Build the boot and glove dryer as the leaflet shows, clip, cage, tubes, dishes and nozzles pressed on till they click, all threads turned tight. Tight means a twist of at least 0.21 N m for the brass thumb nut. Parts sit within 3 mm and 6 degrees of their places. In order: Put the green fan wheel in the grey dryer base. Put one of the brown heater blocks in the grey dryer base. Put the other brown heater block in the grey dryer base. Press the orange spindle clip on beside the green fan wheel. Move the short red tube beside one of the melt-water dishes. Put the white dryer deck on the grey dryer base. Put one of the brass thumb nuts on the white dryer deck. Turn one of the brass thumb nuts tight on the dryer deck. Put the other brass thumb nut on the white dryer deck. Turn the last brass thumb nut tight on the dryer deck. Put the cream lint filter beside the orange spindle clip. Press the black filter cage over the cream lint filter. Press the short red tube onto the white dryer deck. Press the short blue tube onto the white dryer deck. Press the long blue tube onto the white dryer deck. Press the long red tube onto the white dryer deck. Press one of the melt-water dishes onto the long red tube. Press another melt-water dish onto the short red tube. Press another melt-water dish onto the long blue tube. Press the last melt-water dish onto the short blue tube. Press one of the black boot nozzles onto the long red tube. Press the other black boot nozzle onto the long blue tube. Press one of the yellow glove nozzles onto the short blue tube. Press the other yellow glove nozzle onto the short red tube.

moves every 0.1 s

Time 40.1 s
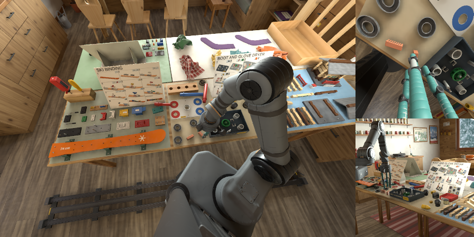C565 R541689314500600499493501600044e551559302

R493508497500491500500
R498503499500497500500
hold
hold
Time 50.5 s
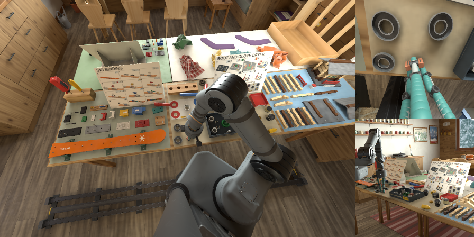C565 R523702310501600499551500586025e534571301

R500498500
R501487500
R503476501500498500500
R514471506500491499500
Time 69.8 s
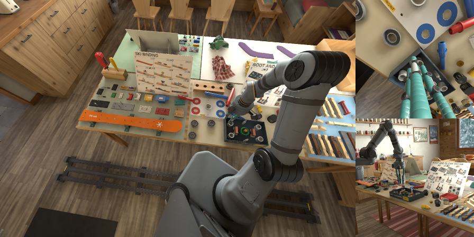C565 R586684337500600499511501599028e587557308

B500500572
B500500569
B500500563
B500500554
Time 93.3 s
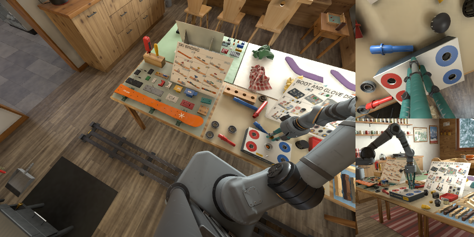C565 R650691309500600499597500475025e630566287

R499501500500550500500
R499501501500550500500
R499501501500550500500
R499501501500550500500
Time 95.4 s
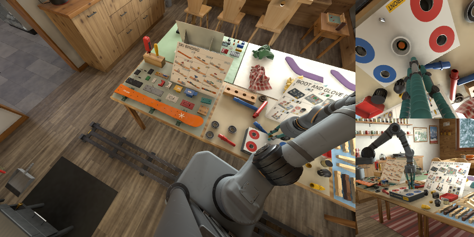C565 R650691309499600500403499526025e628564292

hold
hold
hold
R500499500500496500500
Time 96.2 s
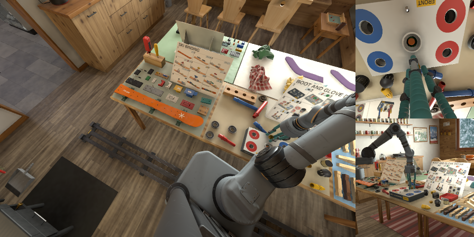C565 R650691309499600499404499474035e629565292

R500500500500449500500
R500500500500449500500
R500500500500449500500
R500500500500449501500e503501492
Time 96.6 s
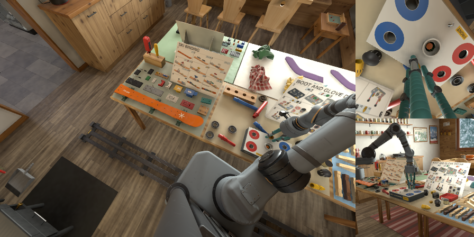C565 R650691309500600499451499413035e629565291

R500500500500449501500
R500500499501450501500
R500500501501450500500
R500500501500449500500
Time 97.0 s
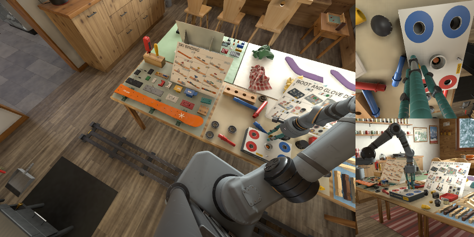C565 R650691309500600499526500404035e630565289

R500500500500449500500
R500500499500449501500
R500500499500449501500
R500500500500449500500
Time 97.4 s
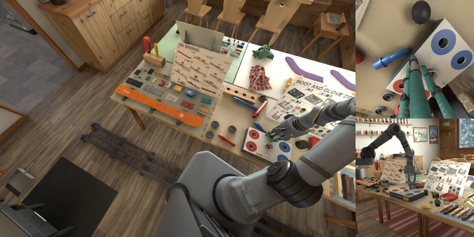C565 R650691309499600499587500451035e630566287

R500500500500449500500
R500500500500449500500
R500500500500450500500
R500500500500450500500
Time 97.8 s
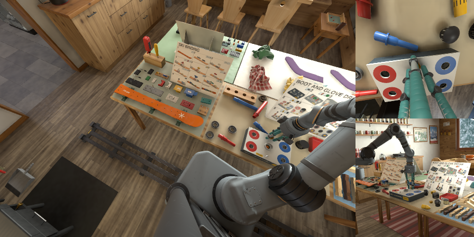C565 R650691309500600499596501527035e630566286

R500500500500449500500
R500500500500449500500
R500500500500449500500
R500500500500453500500
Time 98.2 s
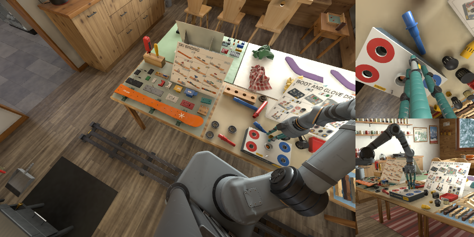C565 R650691309500600500549501587035e630567285

R500500500500471500500
R500500501500490500500
hold
R500500500500500500479
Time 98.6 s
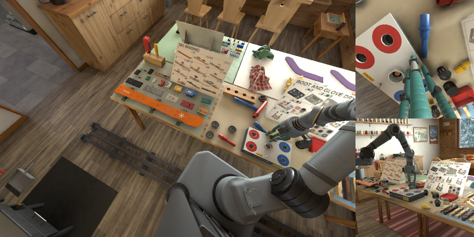C565 R650691309499600500525501597035e630567285

hold
hold
hold
hold
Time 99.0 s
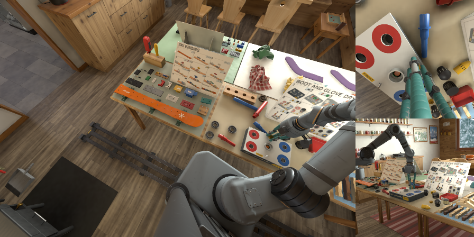C565 R650691309499600500524500597026e630567285

hold
hold
hold
R500500500500504500500
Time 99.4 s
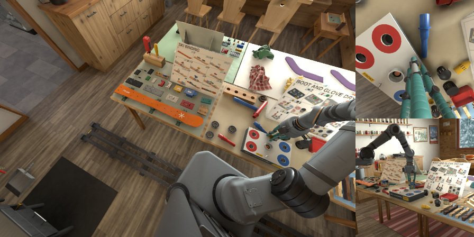C565 R650691309500600500524500597025e630567285

R500500500500523500500
R500500500500543500500
R500500500500551501500
R499500500500553500500
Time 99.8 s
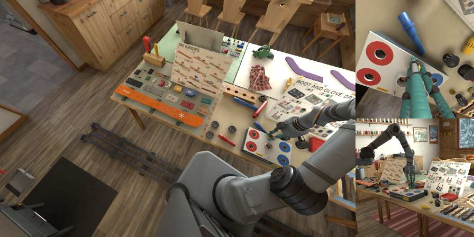C565 R650691309499600500571501570025e630567286

R499500500500553500500
R499500500500553501500
R499500500500553500500
R499500500500553500500
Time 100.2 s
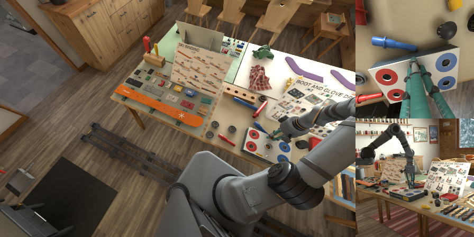C565 R650691309500600499600500496025e630566287

R499500500500553501500
R499500500500553500500
R499500500500553500500
R499500500501553500500
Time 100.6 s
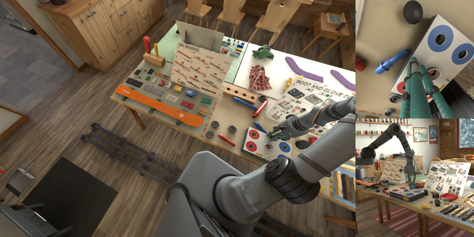C565 R650691309499600499565500424025e630565289

R499500500500553500500
R499500501500553500500
R499500501501553500500
R500500501500553500500
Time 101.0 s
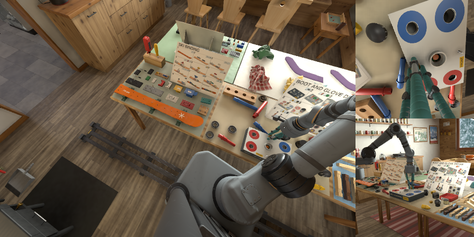C565 R650691309499600499490499401025e630565290

R500500501500553500500
R500500501501553500500
R500500501500552500500
R500500501500553500500e500500499
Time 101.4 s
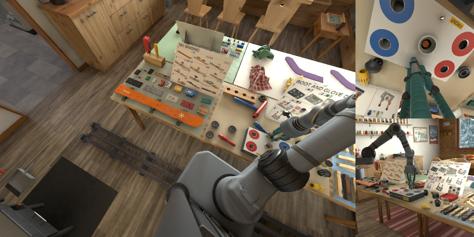C565 R650691309499600499421499439025e629565292

R500500500500553500500
R500500500500553500500
R500500500500553499500
R500500500500549500500
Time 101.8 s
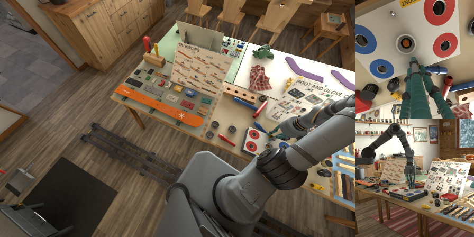C565 R650691309499600500401499517025e629565292

R500500500500530500500
hold
hold
R500500500500500500500
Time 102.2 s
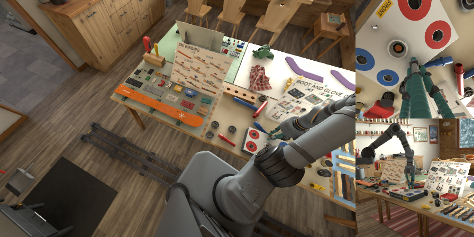C565 R650691309499600500409499542025e629565292

R500500500500500500510
hold
hold
hold
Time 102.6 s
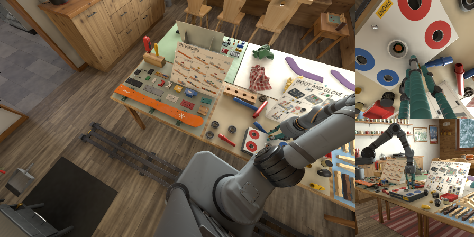C565 R650691309499600500409499542035e629565292

R500500500500497500500
R500500500500478500500
R500500500500457500500
R501500500500448500500
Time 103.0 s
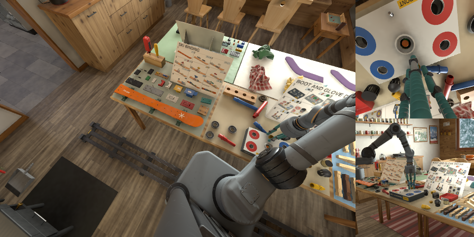C565 R650691309499600499400499499035e629565292

R500500500500447500500
R500500500500447500500
R500500500500447500500
R500500500501447500500
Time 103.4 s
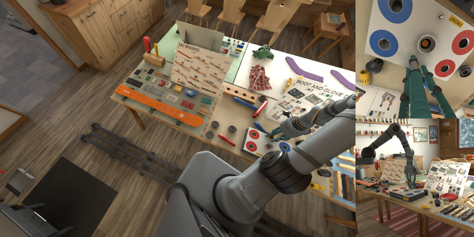C565 R650691309500600499432499426035e629565291

R500500500501447501500
R500499500500447500500
R500500500500447500500
R500500500500447500500
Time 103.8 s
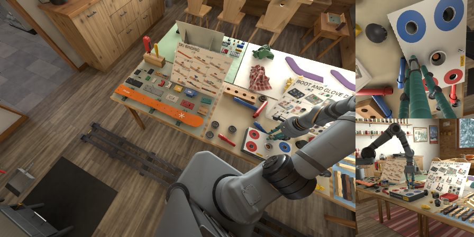C565 R650691309500600499508499400035e630565290

R500500500500448500500
R500500500500447500500
R500500500500447501500
R500500500500448501500
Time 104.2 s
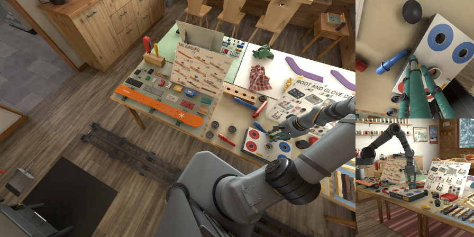C565 R650691309499600499578500437035e630565288

R500500500500448500500
R500500500500447500500
R500500500500447500500
R500500500500447500500
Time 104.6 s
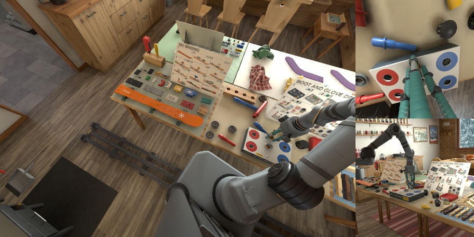C565 R650691309500600499599501514035e630566287

R500500500500447500500
R500500500500447500500
R500500500500447500500
R500500500500447500500
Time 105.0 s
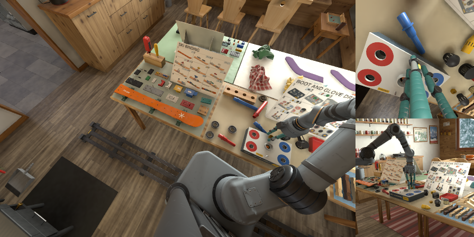C565 R650691309500600500558501582035e630566286

R500500500500451500500
R500500500500470500500
R500500500500490500500
hold
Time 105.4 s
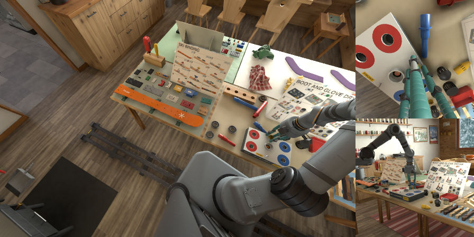C565 R650691309499600500523501597035e630567285

R500500500500501500479
hold
R500500500500500500500
hold
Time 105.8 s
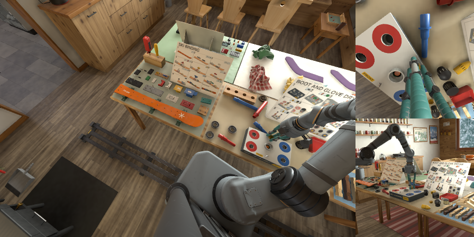C565 R650691309499600500524501597026e630567285

hold
hold
hold
hold
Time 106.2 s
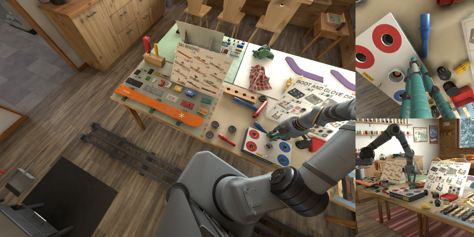C565 R650691309499600500524501597025e630567285

R500500500500504500500
R500500500500523500500
R500500500500543500500
R500500500500551500500
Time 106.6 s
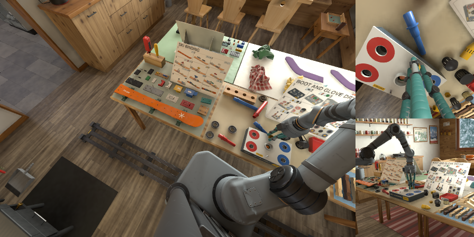C565 R650691309500600500564501577025e630566286

R500500500500552500500
R500500500500553500500
R500500500500553500500
R500500500500553500500e500500499
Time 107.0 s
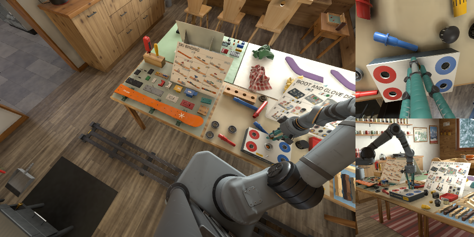C565 R650691309500600499600500507025e630566287

R500500500500553500500
R500500500500553500500
R500500500500553500500
R499500500500552500500
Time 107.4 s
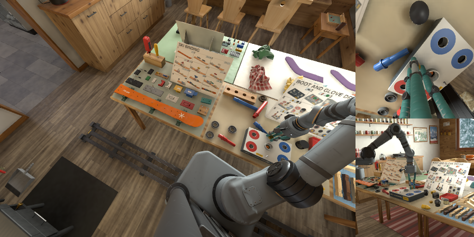C565 R650691309499600499573500432025e630566287

R499500500500553500500
R499500500500553500500
R499500500500553500500
R499500500500553500500
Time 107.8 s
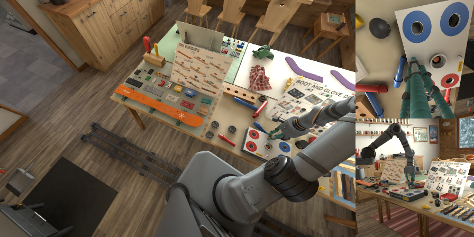C565 R650691309499600499501499400025e630565289

R499500500500552500500
R499500500500552500500
R499500500500553500500
R499500500500553500500
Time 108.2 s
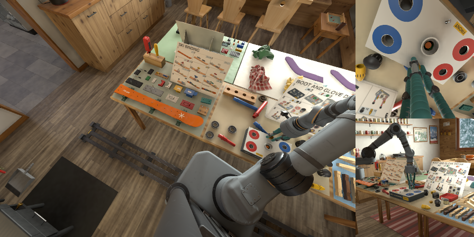C565 R650691309499600499428499431025e630565290

R499500501500553500500
R499500501500553500500
R500500501500553500500
R500500501500553500500
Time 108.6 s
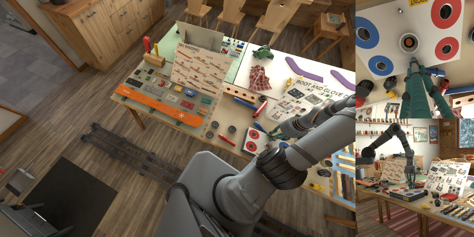C565 R650691309499600500400499505025e629565292

R500500501500549500500
R500500501500530500500
R500500501500510500500
hold
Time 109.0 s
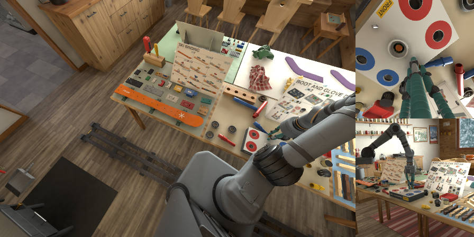C565 R650691309499600500409499541025e629565293

R500500501500500500500
hold
R500500501500500500510
hold
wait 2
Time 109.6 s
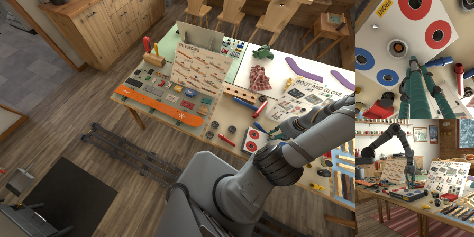C565 R650691309499600500409499541035e629565293

R500500499500496500500
R500500499500477500500
R500500500500457500500
R500500500500449500500
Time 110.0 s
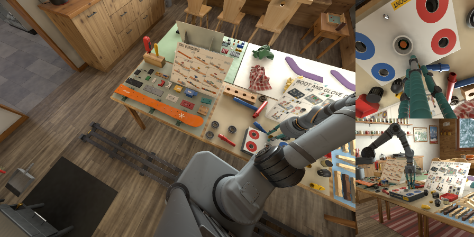C565 R650691309499600500400499508035e629565292

R500500500500448500500
R500500500500448500500
R501500500500447500500
R501500500500447500500
